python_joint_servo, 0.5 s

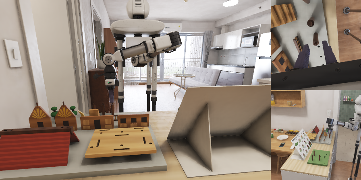R joints -31 108 98 125 -100 -74 -1, 581 -197 118, 0 1 -100, -100 -1 0, 32. Torso joints 682. Base. Camera 1323 -125 344, -97 8 -23, 9 100 -1
arm.servo_j([-0.546, 1.876, 1.707, 2.182, -1.750, -1.297, -0.025])
arm.gripper.move(0.032)
torso.move(0.682)
base.move(0.000, 0.000, 0.000)

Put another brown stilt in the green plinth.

arm.servo_j([-0.533, 1.817, 1.782, 2.176, -1.668, -1.259, -0.035])
